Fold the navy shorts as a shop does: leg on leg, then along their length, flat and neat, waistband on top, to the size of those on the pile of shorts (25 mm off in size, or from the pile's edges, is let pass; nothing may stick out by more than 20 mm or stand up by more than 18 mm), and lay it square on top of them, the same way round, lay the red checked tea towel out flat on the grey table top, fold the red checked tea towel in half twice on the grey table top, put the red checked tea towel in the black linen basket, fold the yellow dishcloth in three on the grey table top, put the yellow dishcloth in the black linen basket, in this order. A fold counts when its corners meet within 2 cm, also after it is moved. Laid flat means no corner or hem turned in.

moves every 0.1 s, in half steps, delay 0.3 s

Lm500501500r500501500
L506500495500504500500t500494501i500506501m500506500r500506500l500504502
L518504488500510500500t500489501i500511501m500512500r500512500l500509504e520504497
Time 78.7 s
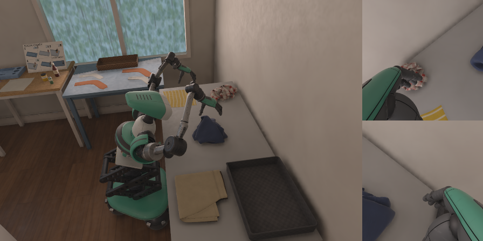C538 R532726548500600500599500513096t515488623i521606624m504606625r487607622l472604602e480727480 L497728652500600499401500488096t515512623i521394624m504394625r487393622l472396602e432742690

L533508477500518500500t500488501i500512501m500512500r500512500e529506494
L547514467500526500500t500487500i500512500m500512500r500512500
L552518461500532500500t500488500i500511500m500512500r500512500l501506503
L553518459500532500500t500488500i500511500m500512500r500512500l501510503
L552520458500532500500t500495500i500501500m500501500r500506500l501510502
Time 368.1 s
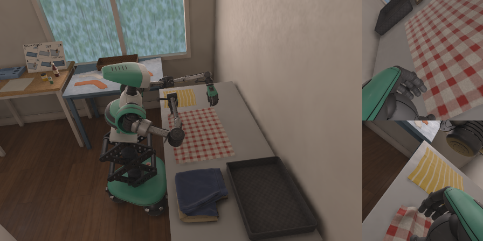C538 R464780633500600499491501600042t515518624i521575625m504575625r487576621l472578610e478755530 L543780650499600500477499597042t515482624i521425625m504425625r487424622l472422610e461746682

hold
R498506499 L498506499
R497514500 L498512499498502499500
R497524500502500501500 L497520498
R497528500 L497526498
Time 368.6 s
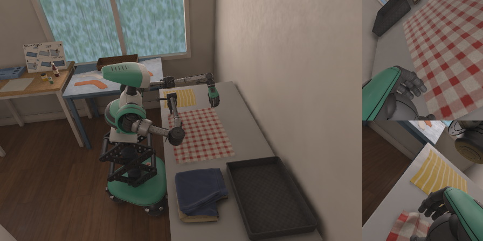C538 R463781634500600499489501599042t515518624i521575625m504575625r487576621l472578610e478755531 L544781649500600501479499598042t515482624i521425625m504425625r487424622l472422610e461745681

R497532500501498498500 L496530495500502500500
R496532499501498498500 L496528495
R497526500 L497522498
R498516499 L498516499
R498508499 L498508499500502500500
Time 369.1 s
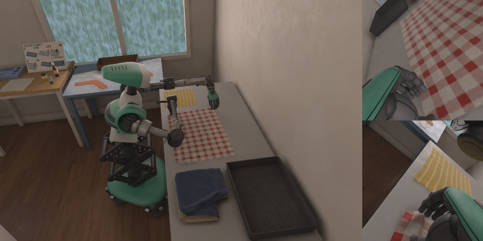C538 R463788634500600500488500599042t515518624i521575625m504575625r487576621l472578610e476759529 L543786648500600500480500598042t515482624i521425625m504425625r487424622l472422610e460749681

hold
hold
hold
R500502500
R500504500 L500504500
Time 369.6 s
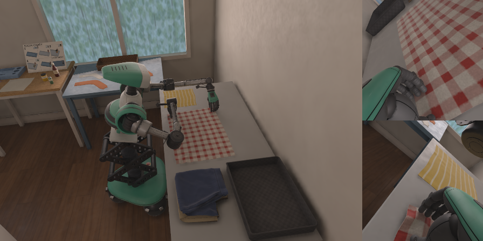C538 R462792634500600500488500599042t515518624i521575625m504575625r487576621l472578610e475761529 L543790648500600500481500598042t515482624i521425625m504425625r487424622l472422610e460750681

R500506500 L500506500
R500506500 L498508499
R500508500 L498506499
L500508500
L502510501
Rt501500500
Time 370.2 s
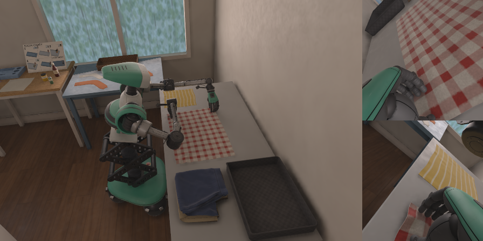C538 R462793634500600500488500599042t515518624i521575625m504575625r487576621l472578610e475761528 L543791648500600500481500598041t515482624i521425625m504425625r487424622l472422610e460751681

R500506500 Li500499501
Lm500499501
hold
Li500498500
Lm499498501
Rm501501500
hold
Rt502500500
Rt502500501 Li500498501
Lm500497501
Rm499500501
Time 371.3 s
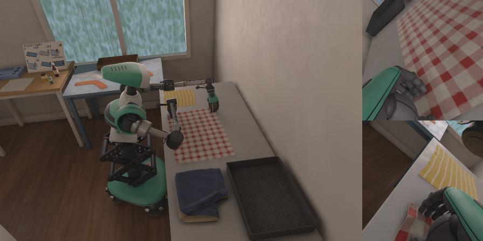C538 R462793634501600500488500599042t514518625i521575625m505576625r487576621l472578610e475761529 L543791648501600499481501598041t515482624i521425626m504425625r487424622l472422610e460751681

R500508500m499500500 Li500497500
R500508500499500502500 L499508502499500502500
R500506500497500500500t503500500
L500508500500500500500
L500510500500500500500
Li501499500
R501508498 L502508501
Rt501500500 Lt500501500i501500500
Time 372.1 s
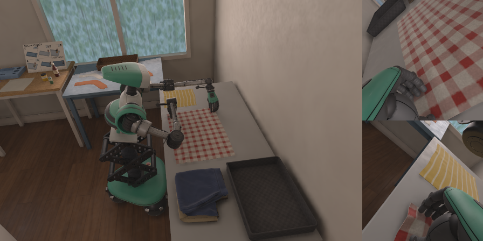C538 R462793634501600499488501599042t516518625i521575625m504575625r487576621l472578610e476761529 L543791648501600498481502598042t515481624i521424626m504424625r487424622l472422610e460751681

hold
hold
Rt499501500r500497500l500497500 Lt500498500i499503500m500502500r500503500l501502500
Rt500509499i500496500m500498500r500495500l500494500 Lt500492499i499505499r500506500l500505500
Rt500519496i500491499m500496499 Lt501481496i499510498m500505499
Rt502529492i500485497m500492498r500497500 Lt503471492i500515497m500508498r500504500l500504500
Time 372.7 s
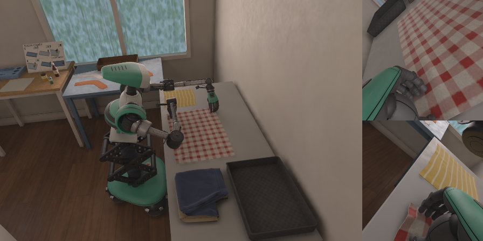C538 R462793634501600499488501599042t516518625i521575625m504575625r487575621l472577610e476761529 L543791648501600498481502598042t515482624i522424625m504425625r487424622l472423610e460751681

Rt502526491i500485496m500491498r500496500l500497500 L499508502t503475492i500513497m500509498r500503500l500504500
R500504500500500500500i500489497m500492499r500495500l500495500 L499506502497500500500t502484495i500511498m500508499r500505500l500505500
R500504500502500501500t501508498i500493499m500494500r500494500l500494500 L500506503t500492498i500508499m500506500r500506500l500506500
Rm501495500r500495500l501495500 Lm500505500r500506500l500505500
R501506498t500508497i499492498m501495499r500495500l501495500 L499508502t500491496i499510497m500506499r500505500l501505500
